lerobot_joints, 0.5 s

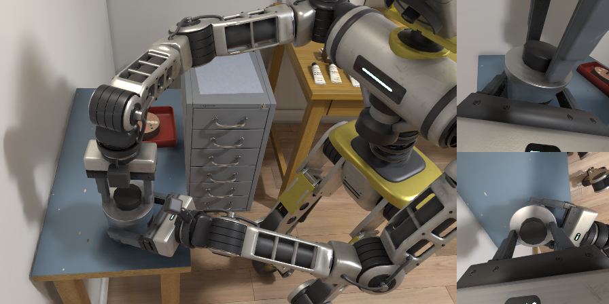R joints 80 16 -72 63 -105 99 162, 556 -99 105, 0 0 -100, -88 47 0, 66. L joints 25 0 -33 82 -135 33 -32, 557 -102 44, 61 -75 -26, -78 -63 0, 87. Torso joints 382. Base. Camera 664 350 695, -41 -57 -71, -86 49 10
{"right_j1.pos": 80.3, "right_j2.pos": 15.9, "right_j3.pos": -71.9, "right_j4.pos": 63.0, "right_j5.pos": -105.4, "right_j6.pos": 99.1, "right_j7.pos": 162.3, "right_grip.pos": 60, "left_j1.pos": 25.2, "left_j2.pos": -0.2, "left_j3.pos": -33.4, "left_j4.pos": 81.7, "left_j5.pos": -134.9, "left_j6.pos": 32.7, "left_j7.pos": -31.7, "left_grip.pos": 80, "t1.pos": 382.0, "forward.pos": 0.0, "left.pos": 0.0, "turn_left.pos": 0.0}

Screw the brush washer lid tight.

{"right_j1.pos": 81.2, "right_j2.pos": 16.1, "right_j3.pos": -73.6, "right_j4.pos": 62.8, "right_j5.pos": -103.9, "right_j6.pos": 98.3, "right_j7.pos": 135.6, "right_grip.pos": 60, "left_j1.pos": 25.1, "left_j2.pos": -0.2, "left_j3.pos": -33.4, "left_j4.pos": 81.8, "left_j5.pos": -134.9, "left_j6.pos": 32.6, "left_j7.pos": -31.7, "left_grip.pos": 70, "t1.pos": 382.1, "forward.pos": -0.2, "left.pos": 0.0, "turn_left.pos": 0.0}
